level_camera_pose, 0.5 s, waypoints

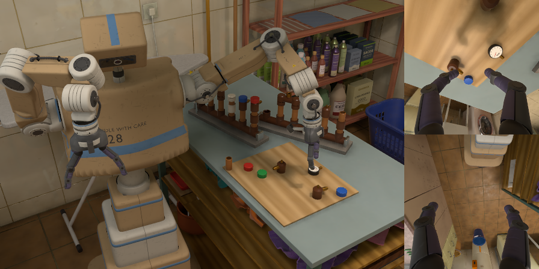R -305 710 932, 0 100 0, 94 0 35, 126, tips 0 -74 146, 0 74 147. L 357 911 1255, 14 99 -4, 39 -2 92, 50, tips 0 33 146, 0 -33 146. Base. Camera 1826, -2 53 85, 100 4 0
R424678483500600500594500535126t500500500i500500500 L589728564514599496539498592050t500500500i500500500 B500500500

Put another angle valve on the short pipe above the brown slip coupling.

L590737548516598495532500595050t500501500
